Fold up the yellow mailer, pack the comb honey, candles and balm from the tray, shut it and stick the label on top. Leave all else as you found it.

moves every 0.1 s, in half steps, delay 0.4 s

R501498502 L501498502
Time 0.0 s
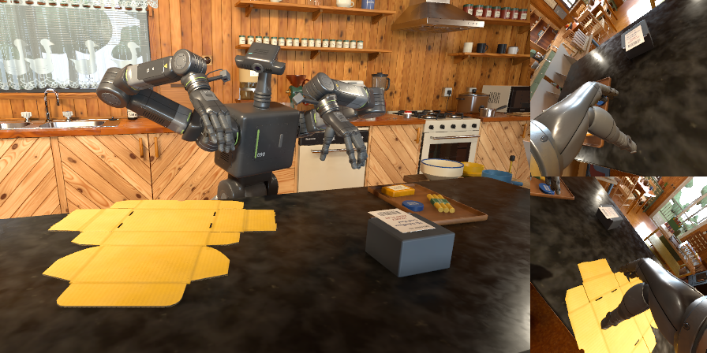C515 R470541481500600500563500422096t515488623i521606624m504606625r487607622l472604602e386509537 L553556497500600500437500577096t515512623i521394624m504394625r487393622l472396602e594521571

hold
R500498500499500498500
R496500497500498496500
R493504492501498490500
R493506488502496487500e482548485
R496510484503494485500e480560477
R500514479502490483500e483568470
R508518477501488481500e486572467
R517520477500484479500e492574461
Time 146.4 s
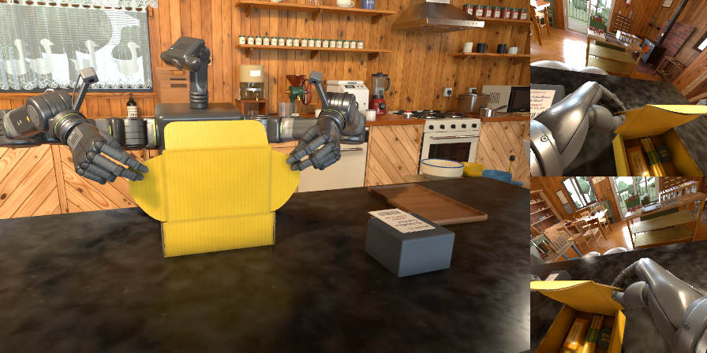C515 R442542411580557515519500402000t515541624i523554625m506554625r491540560l479540554e343533481 L515542431423557471464500593000t515460624i523447625m506446625r490460559l479461554e569539539

R498502513500530500500r500501499l500501499 L493502513502472499500
R499504519500538500500 L491504517502464499500r500498499l500499499e505474518
R503504521501540502500 L488504516502460499500
R504504523501542502500i499494498m499490495r500501499 L486504517500458500500
R507506524501542502500 L483504519500458500500
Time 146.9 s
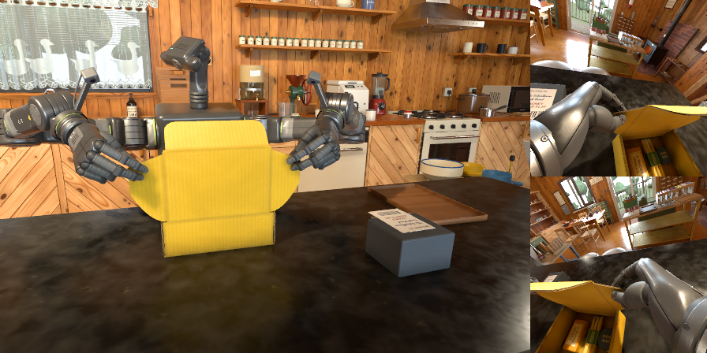C515 R442542411581557512514500401000t515541624i523554625m506554625r490541558l479541552e343532482 L515542431425557468461500592000t515460624i523447625m506446625r490459557l478459552e570539540

R507504526500542500500 L480504518500458500500
R511504528500540500500 L476504518500458500500
R514504529500540500500 L473502517500460500500
R518504531502534499500t502513496i499495498m500487494r500501499 L468502520500466500500t503487496m500512495e475480464
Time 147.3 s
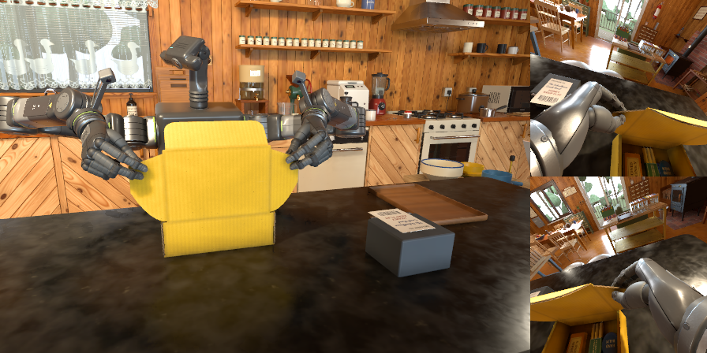C515 R442542413581558491489500401000t514541624i523553625m506555626r490542557l478542551e340525485 L514542433435558450439500579000t514459624i523448625m506445625r490457556l478458551e570534542

R520504535502528499500e534478483 L466504521500474500500e474478466
R522506538500518500500 L462506522503482501500
R522508538 L462506522503492501500
R521510537 L462510519
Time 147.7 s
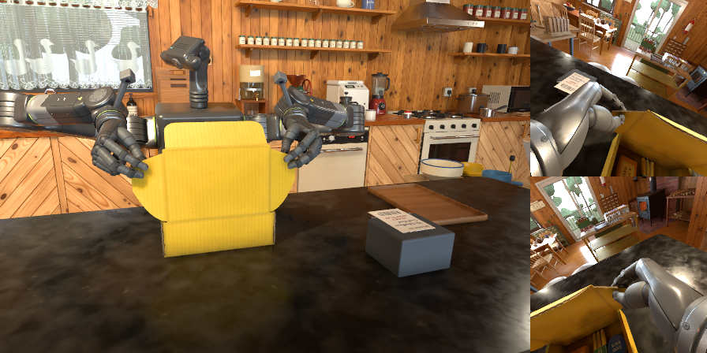C515 R442542417575557466459499409000t513542624i523553625m505556626r490542556l478542551e344522483 L511542437454557432417501556000t513458623i523447625m506444626r490457556l478458551e567531537

R521514537t500515494i499492497m499492495 L462512519t502485494m498507496
R520514532503498501500 L468512516
Ri499492497
Lt501483494m500505498
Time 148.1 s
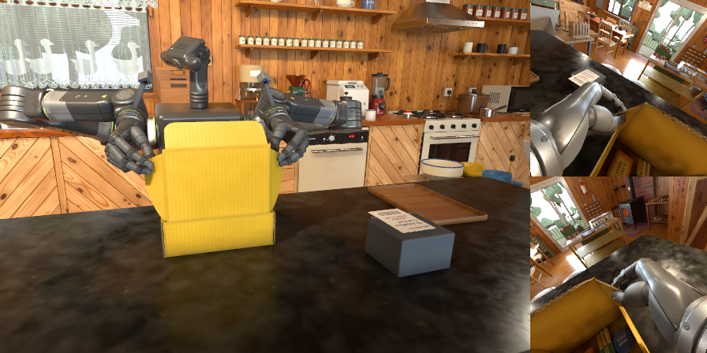C515 R445542423571557457449499414000t515540625i523555626m506553625r490543556l478542551e347520482 L506542441462557427412500547000t515460624i523446626m507447625r490457556l478458551e564529533

L487506501
Rt498514494m500490495
R515506510t498511496i498493498m500492496 Lt500487496i499507498m500504498
R519510517t499504499i499498500m500497499 L481510504t500496498i500503499m500502499
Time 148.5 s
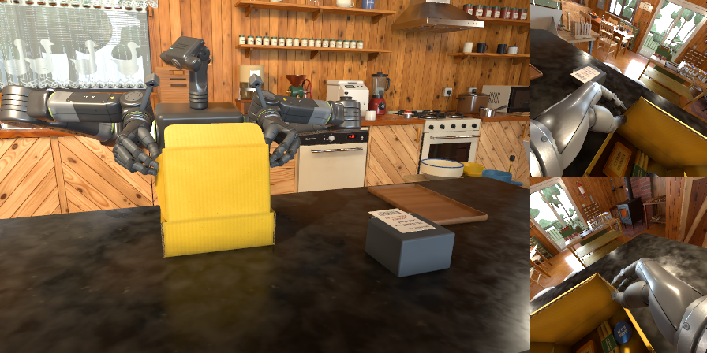C515 R445543427570556456447499415000t516540624i525557626m506554625r490543556l478542551e348520481 L503543443462557427411500546000t516461625i523445626m505448624r490457556l478458551e563529532

R521512525t499500500i500501500m499501500 L474514507t500501500i499500500m500499500
R523516528t499500500m499501500 L471516509i499499500
R522518527t499500499i500499499m500501499 L474516510t499500500i499500500m500498500
R518522524t499499499i500498498m500501499 L477520513t498500499i500501499m500498500
